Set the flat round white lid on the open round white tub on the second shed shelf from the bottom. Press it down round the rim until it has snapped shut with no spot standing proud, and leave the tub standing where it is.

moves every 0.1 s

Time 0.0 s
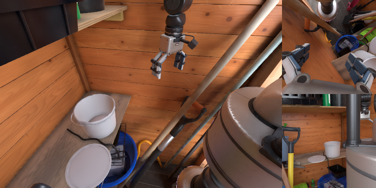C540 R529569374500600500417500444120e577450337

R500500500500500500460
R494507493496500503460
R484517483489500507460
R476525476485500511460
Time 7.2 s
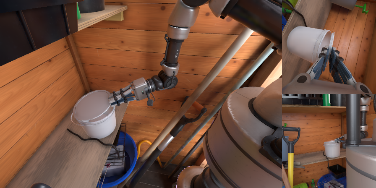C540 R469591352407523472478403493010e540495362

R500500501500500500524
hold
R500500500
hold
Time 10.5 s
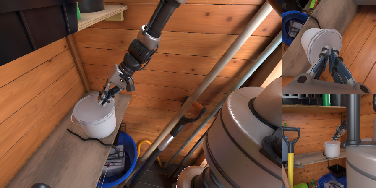C540 R456590350435574480430432479004e542477343

R470514498499500504500
R488515499
R499516501
R502515501
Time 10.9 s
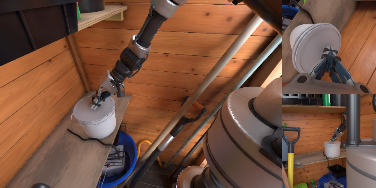C540 R448594350432571479433429479000e537484344

R502518501
R502521501
R502521501
R502518501
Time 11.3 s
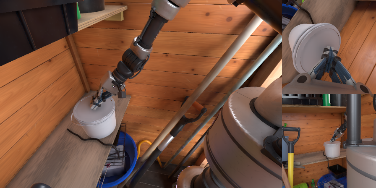C540 R448594350431569478434427479000e537485345

R501505501
R503492501
R516489505
R530491509
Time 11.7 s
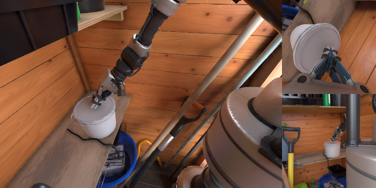C540 R449592350433571479432429479000e539481344

R542498512
R539503512
R526511508500500500500
R512518504
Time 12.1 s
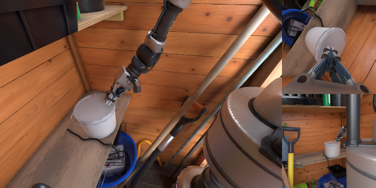C540 R464593355432571479432429479000e544477348

R503516500
hold
hold
hold
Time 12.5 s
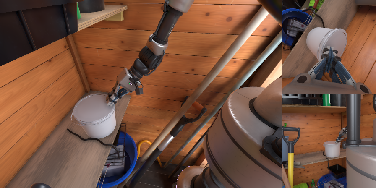C540 R464594355431569479434428480000e543478349

R501501500
R497492502
R479491510
R459493518
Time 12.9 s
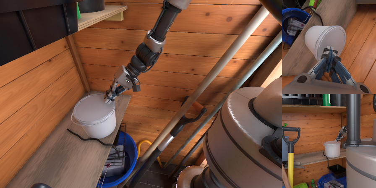C540 R462592356432571479432429479000e544477349

R447499524
R448502525
R466509517
R487516508
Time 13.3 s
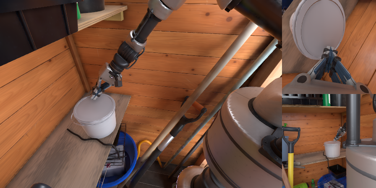C540 R443594365433571479432430479000e537488351

R499514501
R501509500
R500501500
R498493497
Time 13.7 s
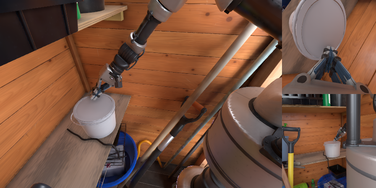C540 R443594365432571479432429479000e537490352

R490491481
R481492463
R476498451
R475502453
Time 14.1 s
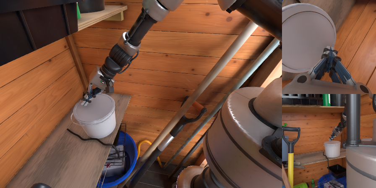C540 R436592351433571479432430479000e534488345

R485510471
R495516488
R501515499
R502509501
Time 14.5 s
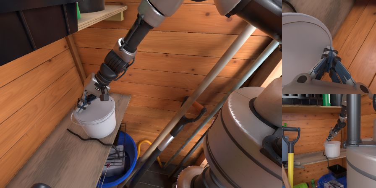C540 R433594346432570479433429479000e531491340

R500501500
R502493498
R518491490
R536492480
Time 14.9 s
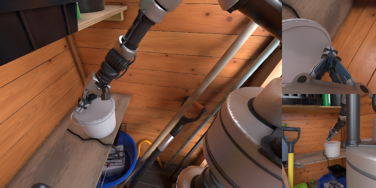C540 R437592343433571479432429479000e533488340

R548498474
R545501474
R530510484
R514518493
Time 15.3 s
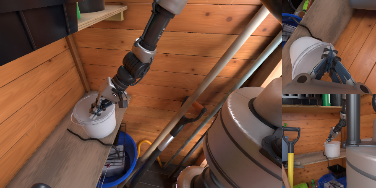C540 R452594335432571480432429479000e538478336

R503517499
R500507500
R500495500
R500482500
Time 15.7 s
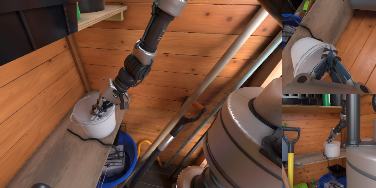C540 R452594335432571479432429479000e537479336

R499479500
hold
hold
hold
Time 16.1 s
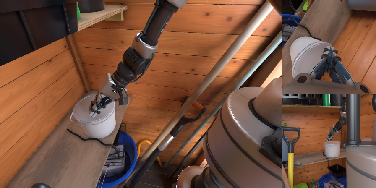C540 R452589335433571479432430479000e540476335

hold
R519489502500500500540
R537481504500500500540
R551480507500500501540
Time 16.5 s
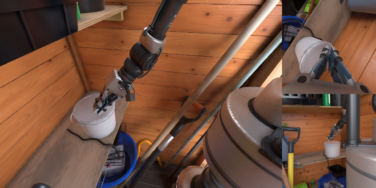C540 R461585336433571479432429479009e544471335

R555489506500500500540
R555495507500500500540
R553497506500500500540
R547497506500500500540
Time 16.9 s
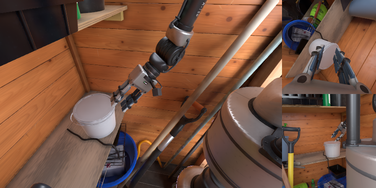C540 R482582339432570480433429479045e555462338

R538497504500499499533
R521498502
R509500501
R501501500500500500500
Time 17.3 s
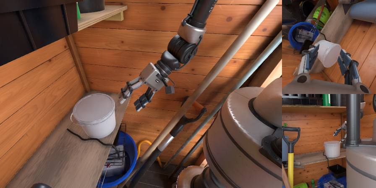C540 R490581340433571479432429479073e560459339

hold
hold
hold
hold
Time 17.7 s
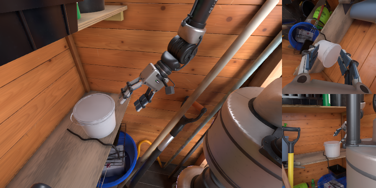C540 R489582340433571479432429479073e559460339

hold
hold
hold
hold
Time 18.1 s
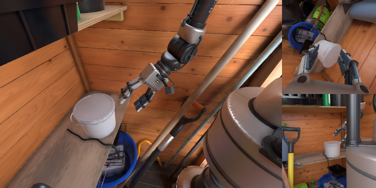C540 R489582340433571479432429479073e559460339

done
